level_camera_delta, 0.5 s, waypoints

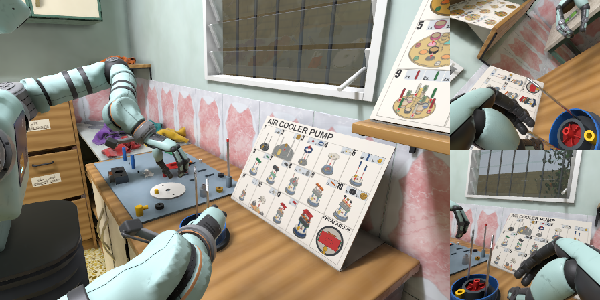R -46 301 453, -24 66 71, 70 -39 60, 12, tips 13 27 104, 18 52 106, 4 52 105. L -129 289 681, 26 96 -4, -93 27 27, 17, tips 13 -25 104, 18 -54 105, 3 -54 105. Base. Camera 464, 0 32 95, 100 1 0

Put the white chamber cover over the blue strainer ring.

R500500501500500500499t500500500i500499500m500500500 L413565668504497525509t500504500i500496500m500496500 B500500500
